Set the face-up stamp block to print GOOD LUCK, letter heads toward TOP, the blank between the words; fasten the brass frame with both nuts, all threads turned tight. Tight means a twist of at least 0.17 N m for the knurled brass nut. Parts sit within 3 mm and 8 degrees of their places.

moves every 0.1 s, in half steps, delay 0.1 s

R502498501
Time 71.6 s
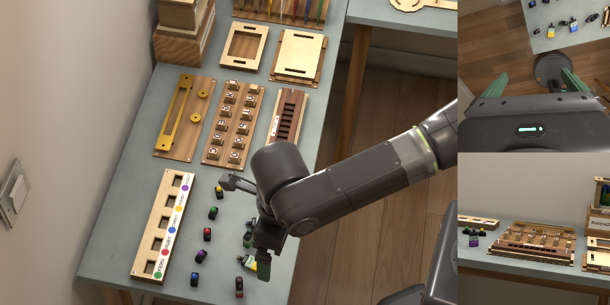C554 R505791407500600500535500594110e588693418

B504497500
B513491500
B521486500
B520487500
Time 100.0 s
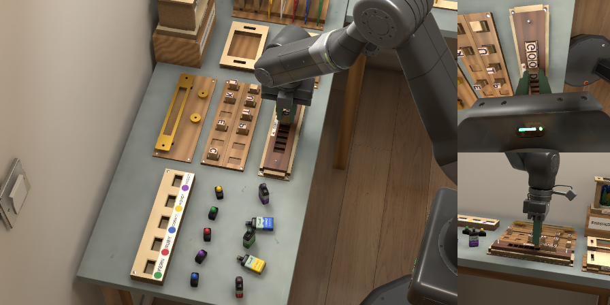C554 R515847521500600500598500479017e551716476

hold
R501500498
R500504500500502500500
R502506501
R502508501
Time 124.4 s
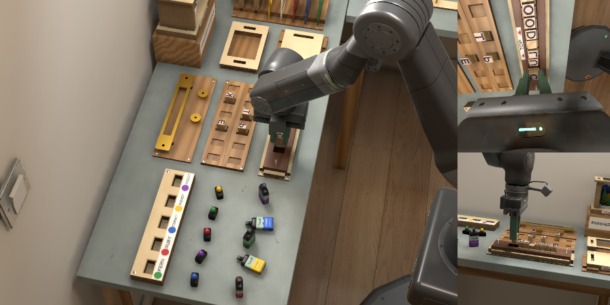C554 R511846505500600500598500478017e550713466

hold
hold
R501500498
R500502500
R502506501
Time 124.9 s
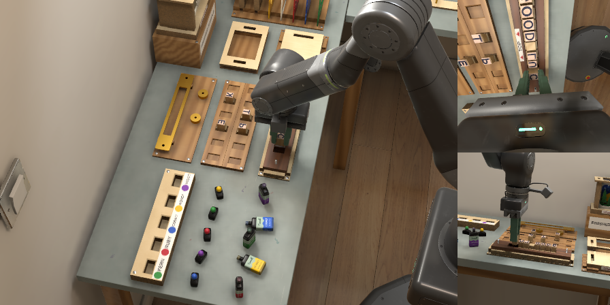C554 R512847505501600500598500478017e549713467

R502508501
R502508501
R501508498502498501500
R501510498
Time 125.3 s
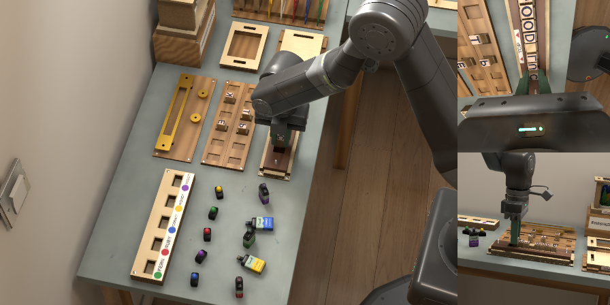C554 R512849506500600500598500478017e548714468

R501510498
R501506498
R501502498
hold
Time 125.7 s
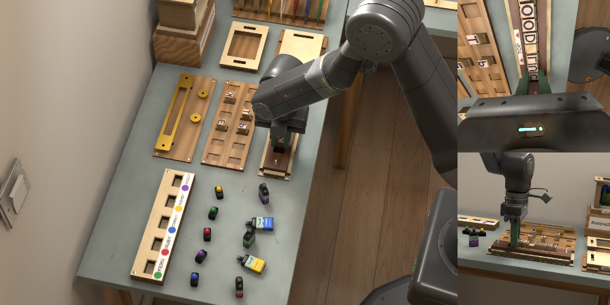C554 R512851506500600501598500479017e547715468

hold
R501500498499500502513
hold
hold
hold
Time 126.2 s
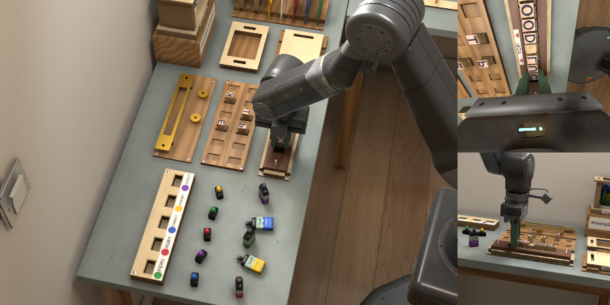C554 R512851506500600501598500479017e547715468

hold
hold
R503498499
R503486499
R502470501
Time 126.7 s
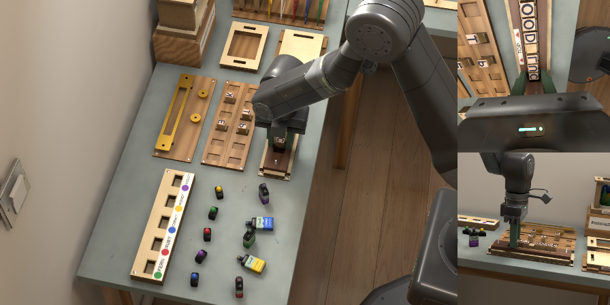C554 R511851506500600501598500479030e547715468

R489462515
R473466534
R458480554
R448494567
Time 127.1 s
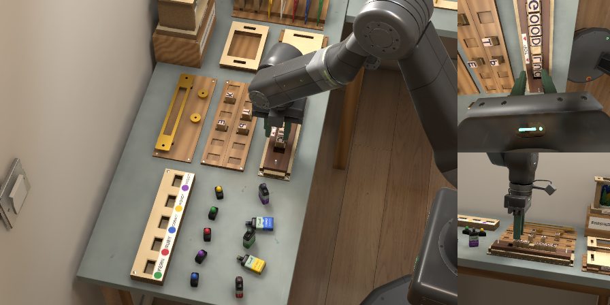C554 R509844509499600501598501479030e550713468

R443500574498500499500
R442502575
R445504574
R446506571
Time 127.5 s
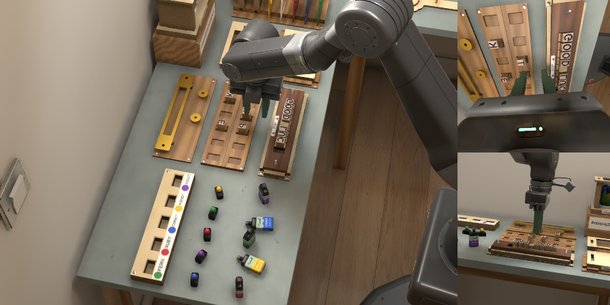C554 R496844525500600499598500479030e544722476

R452506562
R459508550
R471508538
R480506526
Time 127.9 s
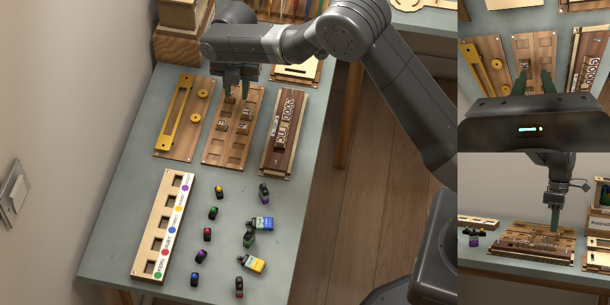C554 R486846539500600499598499479030e538733484

R490510513
R497520503
R499526497
R501526498
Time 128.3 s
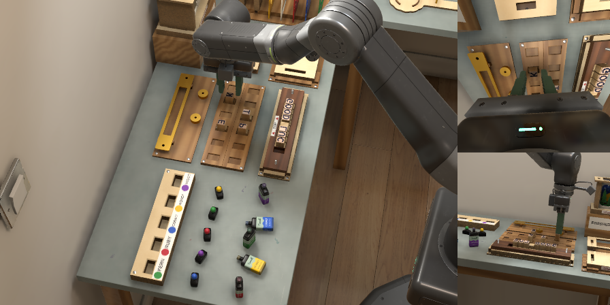C554 R483849543500600499598500479030e535738487

R501520498
R501508498
R501502498
hold
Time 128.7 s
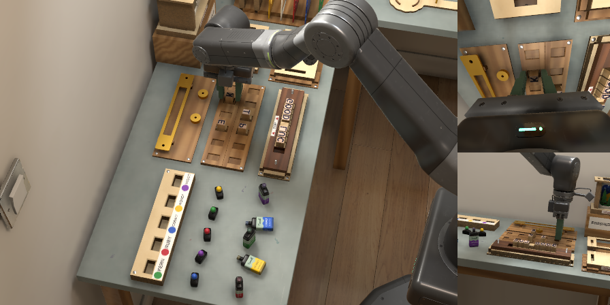C554 R483854543500600500598500479030e534741487

hold
hold
R501498498499500502470
hold
hold
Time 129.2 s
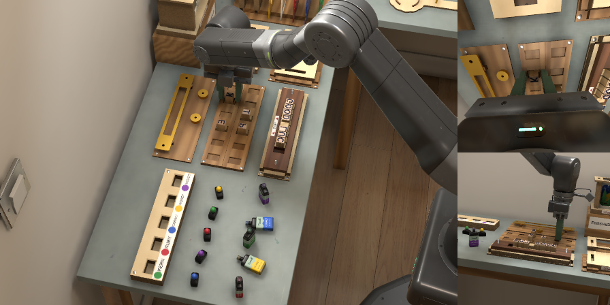C554 R483854543499600499598500479030e534741488

hold
hold
hold
R502492496500498500500
R502476496500492500500
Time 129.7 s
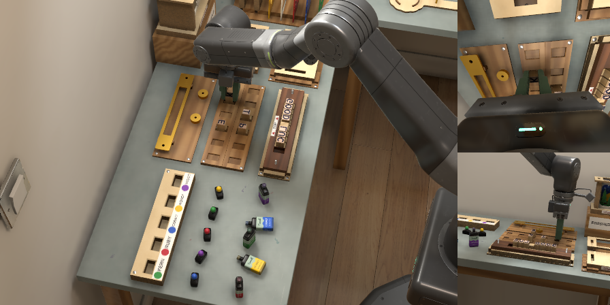C554 R483854543499600499598500479017e534741488

R503458497502478501500
R506442492502448501500
R512444481501420498500
R518464467501408498500
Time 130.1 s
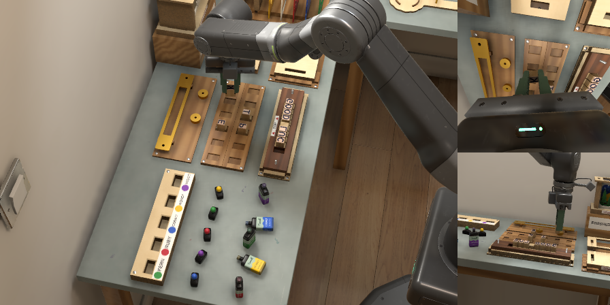C554 R483846542499600500600501499017e537736486

R525486456500404500500
R527496453500404500500
R526498454500404500500
R524498458500404500500
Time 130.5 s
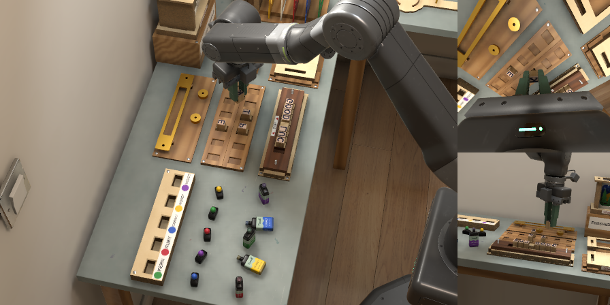C554 R488841533500600500570500571017e540728480

R523500460500404500500
R526500459501404498500
R524498458501404498500
R524498458500404500500
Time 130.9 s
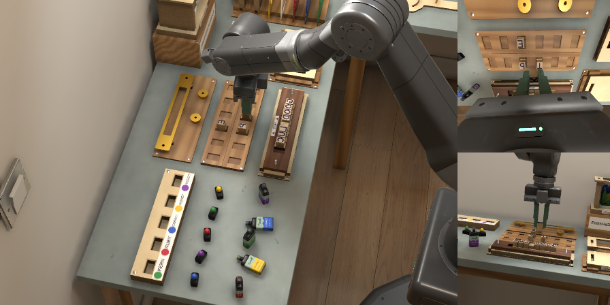C554 R494842524500600500505500600017e543722476

R524500458500404500500
R525500456500404500500
R527500453500404500500
R531498448500404500500
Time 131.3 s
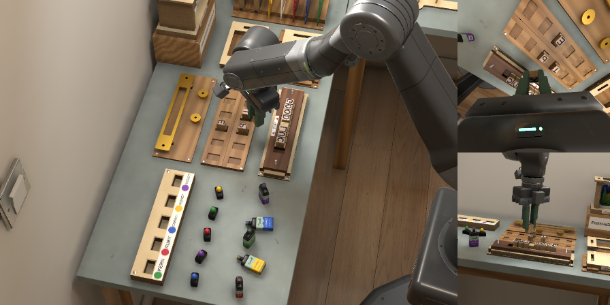C554 R498842515500600500437500578017e546718471

R533498447499410502500
R534502445499426502500
R534506449500448500500
R533516468501474498500
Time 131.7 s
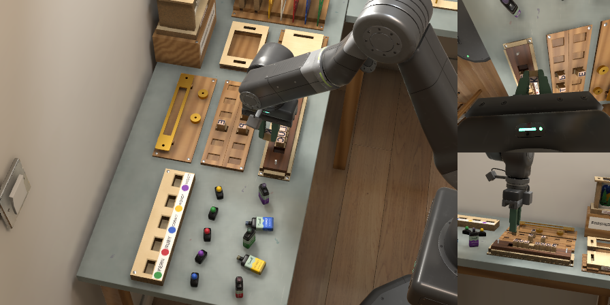C554 R505842503499600500404499528017e549712465

R526522489
R519522501
R514514504
hold
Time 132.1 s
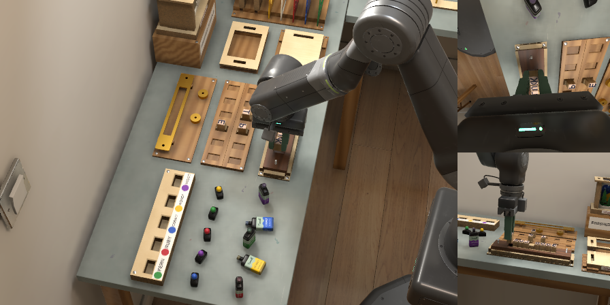C554 R510847501500600500402500521017e549712464

R503500499
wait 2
R500500500
R502502501499498502500
R502504501
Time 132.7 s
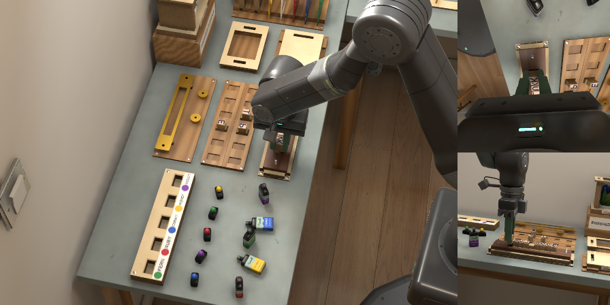C554 R511847501500600500402500522017e549713464

R503506499
R501508498
R501510498
R500510500
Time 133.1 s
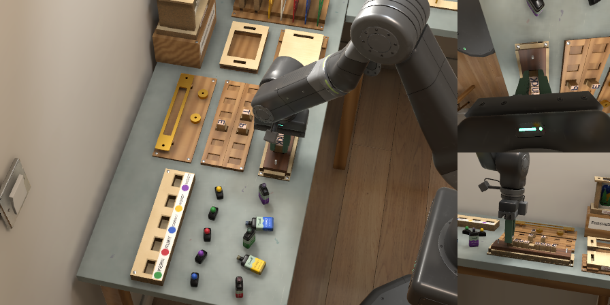C554 R511849501499600500402499521017e548713465

R501512498
R501508498
hold
hold
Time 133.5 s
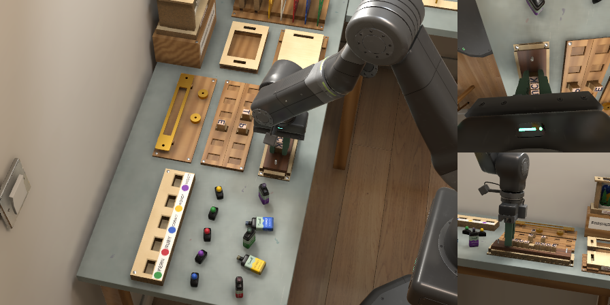C554 R511851501499600500402499521017e547715466

R503502499500500500526
hold
hold
hold
hold
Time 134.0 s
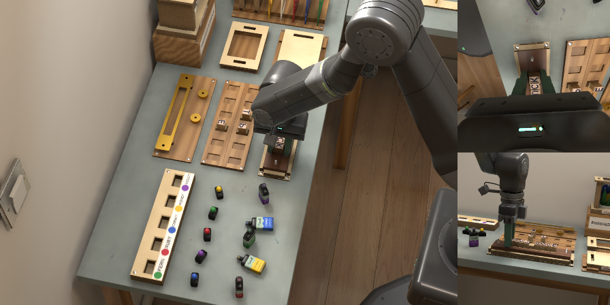C554 R511851501500600500402500521037e547715466

hold
R501492498
R501476498
R494464504
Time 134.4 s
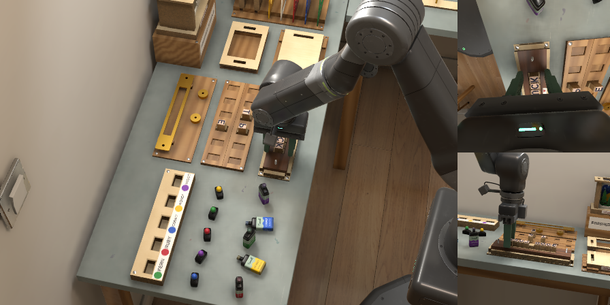C554 R511851501500600500402500521043e547715466

R472464514
R448472526
R429486535
R419498542
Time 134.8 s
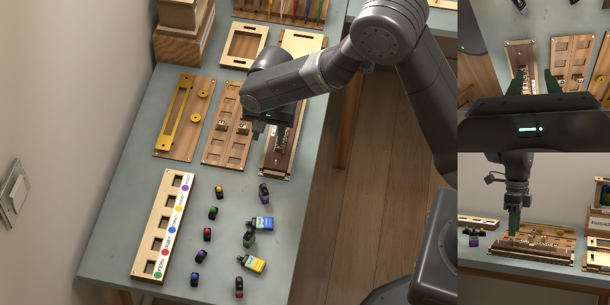C554 R503844506499600500402499521043e548714465

R416502545
R417500543
R417500543
R417502543500502500500
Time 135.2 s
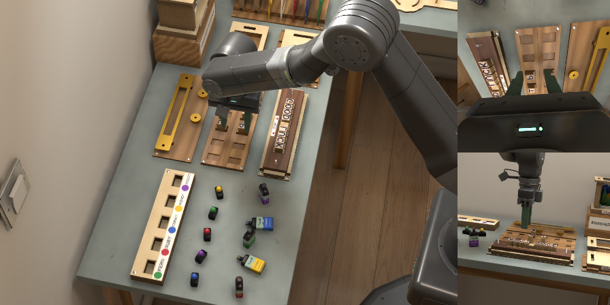C554 R484844515500600500402500521043e539723470

R416504545
R417506543
R419512542502500501500
R425518538
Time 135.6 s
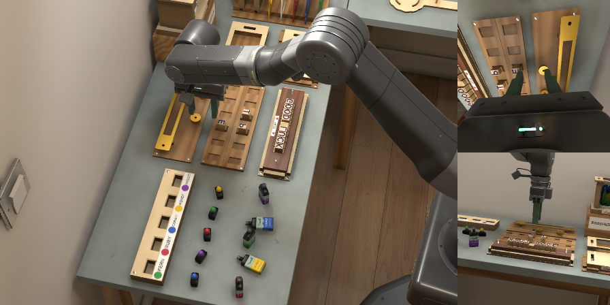C554 R465846525501600500402501522043e529737475

R437520532
R450516525
R464510517
R477506512
